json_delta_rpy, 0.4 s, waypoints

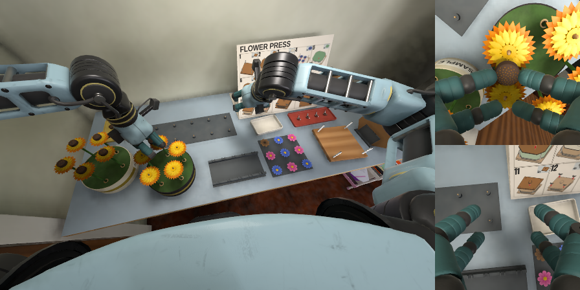R 487 -170 182, 55 -1 -84, -2 -100 0, 58, tips 19 -37 131, 19 37 131, -19 37 131, -19 -37 131. L 363 164 169, 0 1 -100, -68 -74 0, 18, tips 19 17 108, 19 -17 108, -19 -13 106, -19 13 106. Base. Camera 120 -10 550, 50 -7 -86, -14 -99 0

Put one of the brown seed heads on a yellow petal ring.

{"right": {"thumb": {"thumb_x": 0.0, "thumb_y": -0.1, "thumb_z": 0.3}, "index": {"index_x": 0.0, "index_y": 0.2, "index_z": 0.4}, "middle": {"middle_x": 0.0, "middle_y": 0.3, "middle_z": 0.3}, "ring": {"ring_x": 0.0, "ring_y": -0.3, "ring_z": 0.3}}, "left": {"position": {"x": 7.7, "y": -8.9, "z": -1.8}, "rotation": {"roll": -0.5, "pitch": 0.1, "yaw": 0.0}, "grip": 0.03, "thumb": {"thumb_x": 0.0, "thumb_y": -2.2, "thumb_z": -1.3}, "index": {"index_x": 0.0, "index_y": 4.0, "index_z": -2.4}, "middle": {"middle_x": 0.0, "middle_y": 0.2, "middle_z": -0.1}, "ring": {"ring_x": 0.0, "ring_y": -0.2, "ring_z": -0.2}}, "base": {"forward": 0.0, "left": -0.1, "turn_left": 0.0}}
